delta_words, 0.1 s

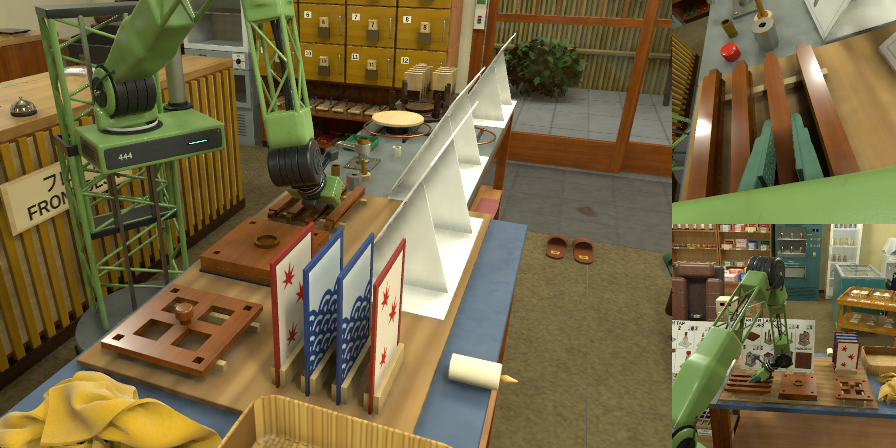R -11 541 1227, 27 67 69, 93 0 -37, 19. Base. Camera 566, 0 43 90, 100 -1 0

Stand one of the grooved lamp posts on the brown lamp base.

R up 3 tipaway 0 close 9 B500500500
